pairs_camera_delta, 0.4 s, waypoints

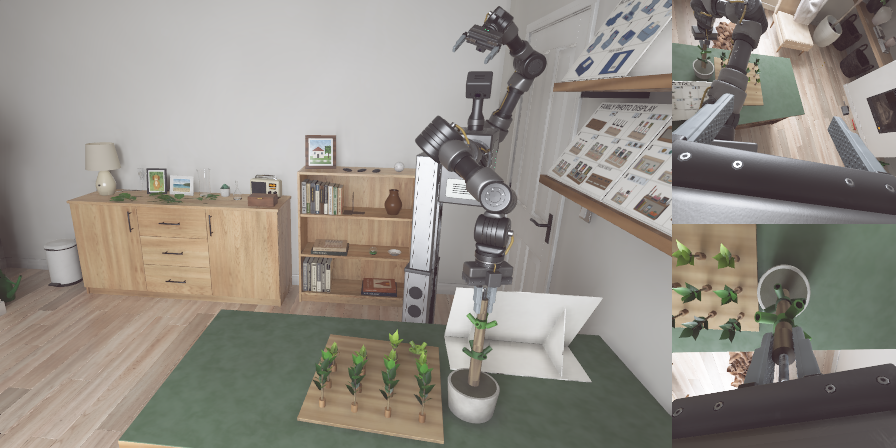R 378 215 1073, -1 96 28, 100 -2 9, 21. L 467 -589 1446, -61 72 -34, -79 -49 37, 110. Base. Camera 1627, 1 -96 -29

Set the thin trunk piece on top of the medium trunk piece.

R: position x=+0 y=+0 z=+1 rotation rx=+0.3 ry=-23.8 rz=-7.2 grip=+11 | L: position x=+1 y=+0 z=+0 | base forward=+0 left=+0 turn_left=+0.0
